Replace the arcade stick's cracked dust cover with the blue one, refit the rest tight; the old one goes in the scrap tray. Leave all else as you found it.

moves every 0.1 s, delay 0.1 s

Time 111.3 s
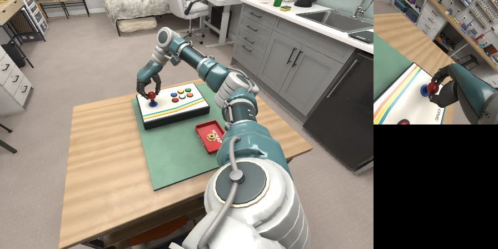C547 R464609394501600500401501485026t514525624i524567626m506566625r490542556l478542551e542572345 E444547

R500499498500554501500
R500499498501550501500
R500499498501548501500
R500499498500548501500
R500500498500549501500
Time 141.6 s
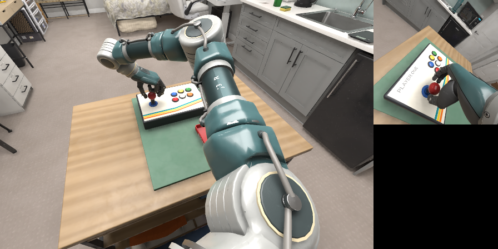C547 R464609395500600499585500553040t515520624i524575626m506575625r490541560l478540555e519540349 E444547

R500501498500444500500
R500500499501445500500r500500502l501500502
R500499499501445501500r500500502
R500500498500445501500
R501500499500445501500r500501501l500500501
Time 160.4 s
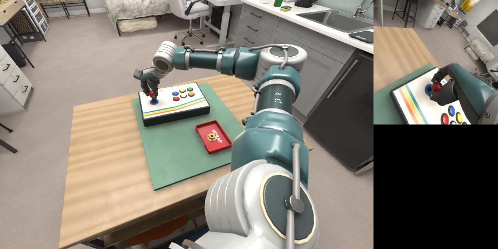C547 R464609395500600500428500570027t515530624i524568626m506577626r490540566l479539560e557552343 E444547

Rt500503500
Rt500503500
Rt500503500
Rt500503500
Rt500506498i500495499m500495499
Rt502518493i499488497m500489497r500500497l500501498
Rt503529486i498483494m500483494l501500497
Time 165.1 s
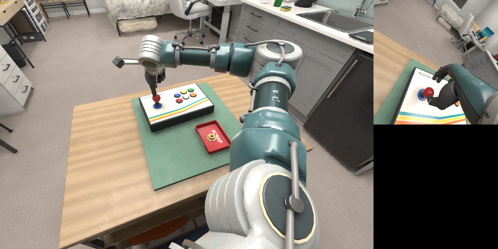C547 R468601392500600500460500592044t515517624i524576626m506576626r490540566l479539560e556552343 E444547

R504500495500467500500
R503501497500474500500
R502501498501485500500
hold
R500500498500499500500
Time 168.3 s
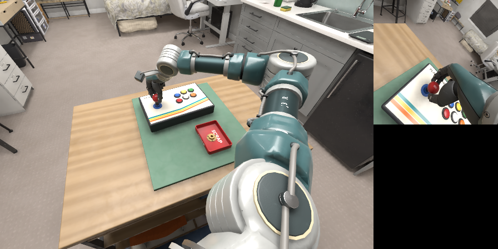C547 R469610392500600499442500581029t515523625i524568626m506567626r490540566l479539560e561554341 E444547

R501500498500527500500t503526493i498486496m500490495r500500497l500500497
R501500499500532500500t504526493m500489496l501500497
R501500499501535500500t506527491i497485495m499487495r500500497
R501500499501536499500t510530489i497484495m499485494r500500497l501501497
R501500499500536500500t513533487i496483494m499483493
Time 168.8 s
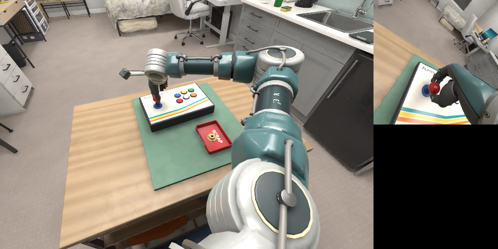C547 R469610391499600500488500599025t508526624i525565625m506567625r490540563l479539557e552553344 E444547

R500500499500534500500t514532488i496482494r500500497e471491509
R500499499500527500500t517532488m499486494r500500497l500500498
R500499498500519499500t520532488m499485494l500500498
R501500498500495500500t523532487r500501497l500500498
hold
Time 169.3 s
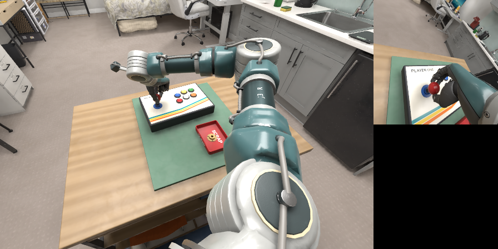C547 R470610391500600500531500595021t503528623i526564625m506565625r490540559l479540553e544551347 E444547

Rt524533487i495483494l500501499
Ri494481493r499501499
hold
Rt516523493i496487496m499491496
Rt504505499i500497499m500498499r501500500
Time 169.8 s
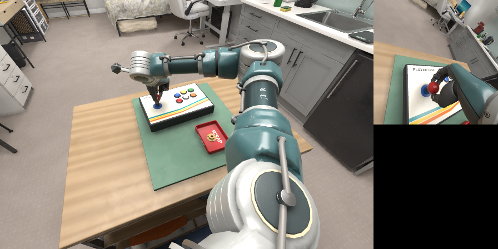C547 R469610392499600500520500598023t507527623i525566626m506565625r490542557l479541552e546551347 E444547

Rt500499500i501500500m500501500
Rt501499500i501501500m501501500
Rt501499500i500502500m500502500
Rt502498500i500503500m500502500
Rt504494500i499507499m500507500r499499502l500499502
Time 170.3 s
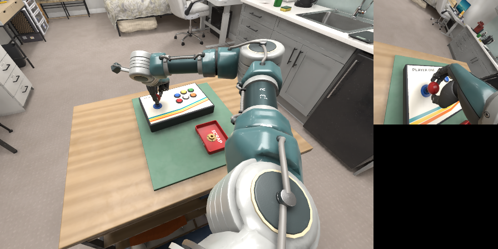C547 R469610391499600500521500598029t506524623i526568626m506568625r491542557l479541552e546551347 E444547

Rt508488500i499511499m500512500r500497503l500499503
R500500499t507485501i498514500m500516501r499499506
Ri499512501m500513501r500500504l500499505
Ri499507500m500507500r500500503
Rt501498500r500500502l500500504
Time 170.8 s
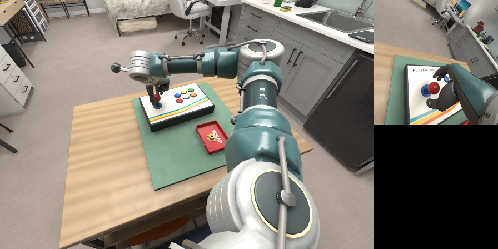C547 R469610392499600500521500598062t514508624i524585626m506585626r490540563l478539557e545551347 E444547

Rr500500502
Rr500500502
Rr500500502l501500501
hold
R500497498
R500490498
R501481498
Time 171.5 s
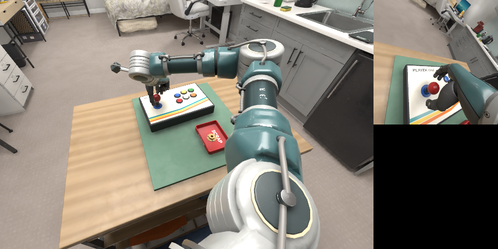C547 R469608391499600500521500598062t515508624i524585625m506586625r490540566l479539560e546551347 E444547

R501472498
R502466495
R505463487
R508464479
R511470474
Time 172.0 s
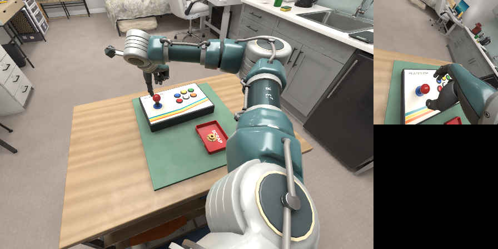C547 R471592387499600500521500598062t515508624i524585625m506586625r490540566l479539560e549549345 E444547

R511478473500500499500
R510484476
R508487480
R506490484
R504493487
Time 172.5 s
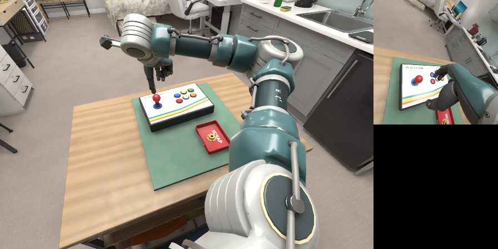C547 R475583377500600501521499598062t515508624i524585625m506586625r490540566l479539560e553549344 E444547

hold
R501499497
hold
hold
hold
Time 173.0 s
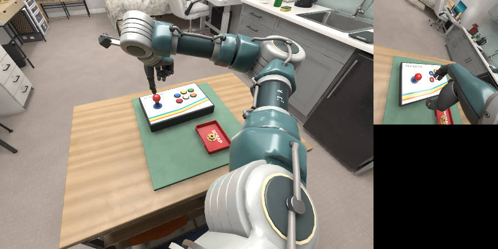C547 R476582376500600500521500598062t515508624i524585625m506586625r490540566l479539560e553549344 E444547

hold
hold
hold
hold
hold
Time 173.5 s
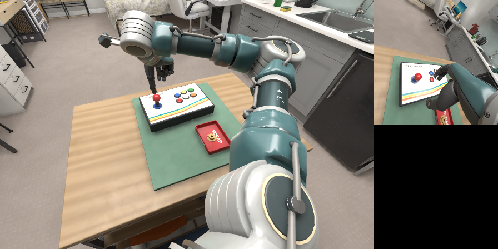C547 R476582376500600500521500598062t515508624i524585625m506586625r490540566l479539560e553549344 E444547

hold
hold
hold
hold
hold
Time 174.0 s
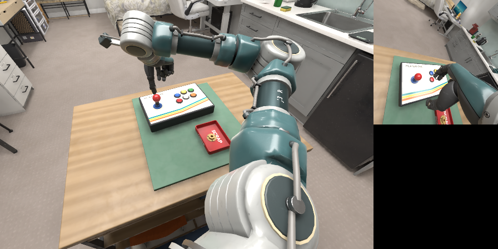C547 R476582376500600500521500598062t515508624i524585625m506586625r490540566l479539560e553549344 E444547

done
